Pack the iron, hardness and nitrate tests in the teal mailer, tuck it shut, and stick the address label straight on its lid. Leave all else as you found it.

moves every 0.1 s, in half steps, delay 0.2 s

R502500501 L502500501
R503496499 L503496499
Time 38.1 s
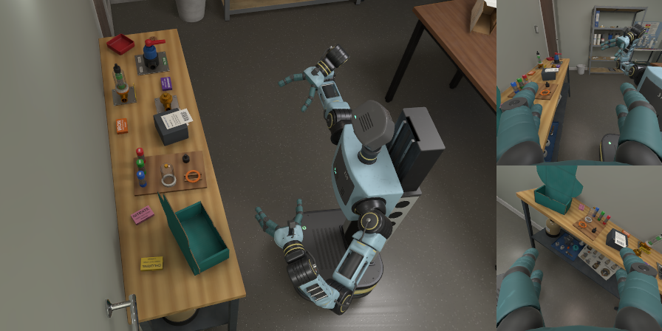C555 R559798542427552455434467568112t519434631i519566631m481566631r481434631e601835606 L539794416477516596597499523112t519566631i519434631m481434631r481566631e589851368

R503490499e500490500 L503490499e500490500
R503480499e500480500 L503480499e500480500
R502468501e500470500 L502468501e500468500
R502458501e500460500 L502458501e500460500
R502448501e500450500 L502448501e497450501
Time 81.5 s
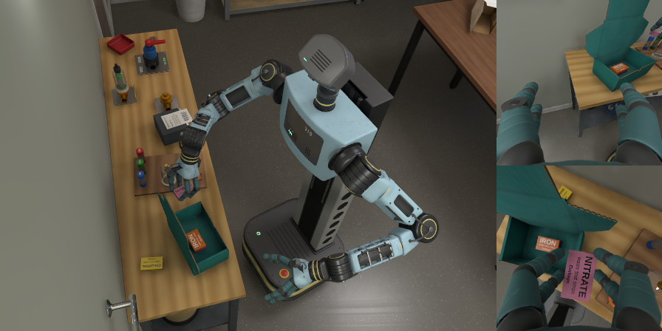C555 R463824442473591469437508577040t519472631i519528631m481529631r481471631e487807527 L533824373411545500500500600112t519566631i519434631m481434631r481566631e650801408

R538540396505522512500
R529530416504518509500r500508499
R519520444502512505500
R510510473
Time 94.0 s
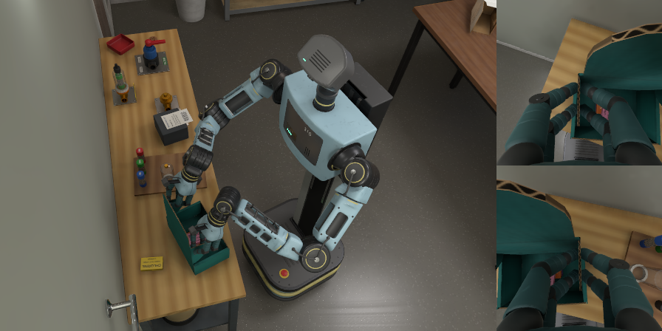C555 R453822438460589476449500586000t519494630i519507631m481507631r481495631e485803522 L478822396460588475447500585000t519508631i519491631m481491631r481507631e566802383

R492498511499454502500 L507500492502528501500t500520500i500481499m500478498r500519500
R490498510499454502500 L507500492500530500500t500514500i500485500m500479498r500515500
R490498510498456499500t500520489i500471480m500467479r500529482 L507494490500532500500m500486498
R490498510498460499500 L510488490500536500500m500498500
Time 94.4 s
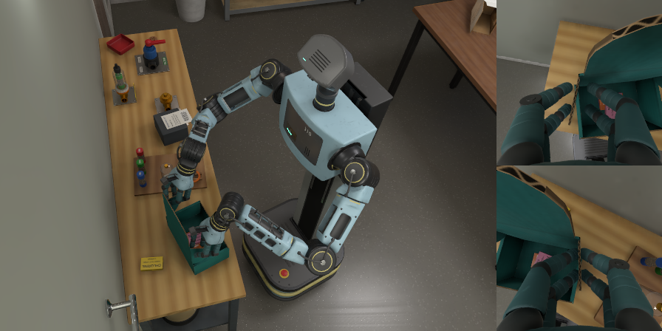C555 R452822440468588466427499568000t519494630i519507631m481507631r481495631e483802529 L478822395457588483463500593033t519525631i519476631m481474631r481523631e570801380

R491498509498464499500 L518474487500540500500i500499500m500505501
R493498505500470500500 L524462486501542503500r500501500
R495498504500480500500 L530452482502542505500
L533452477503538511500e548478469
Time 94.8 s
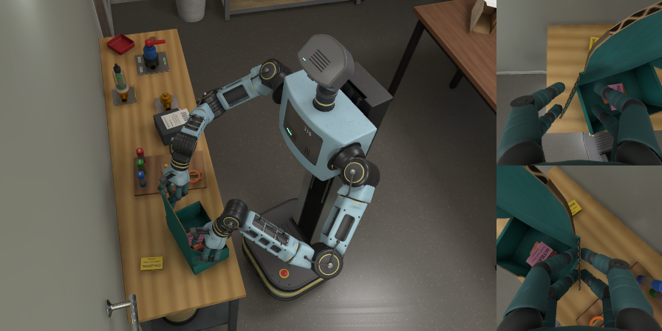C555 R450822442477588459413500549000t519494631i519507631m481507632r481494631e482801533 L480819393454588493485500599040t519528631i519472631m481469630r481527631e574799377

L531464467507534520500
L527480458511530526500
L519498451512528532500
L514510449514528533500
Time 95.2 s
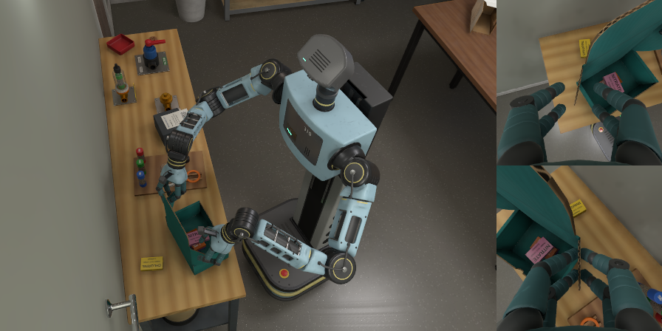C555 R450822442480588458410500543000t519494631i519507631m481507632r481494631e482801533 L485812388445583509510496599040t519528631i519472631m481471631r481528631e585797371

L508520452513528534500
L502524458511526533500
L497528467511526533500
L494530474511526533500
